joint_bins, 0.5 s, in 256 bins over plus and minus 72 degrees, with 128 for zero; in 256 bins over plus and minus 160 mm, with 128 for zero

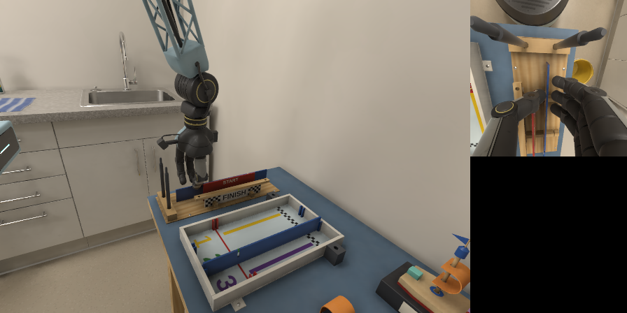R joints 3 34 16 123 -7 23 -77, 583 120 852, 0 10 -99, -6 99 10, 9, tips 0 -17 176, 30 15 178, 0 15 178, -30 15 178. Torso joints 498. Camera 413 -474 1217, 41 81 -42, 90 -43 6

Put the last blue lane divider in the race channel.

127 132 127 128 127 124 129 0 128 133 129 128 122 128 128 122 128 128 122 128 128
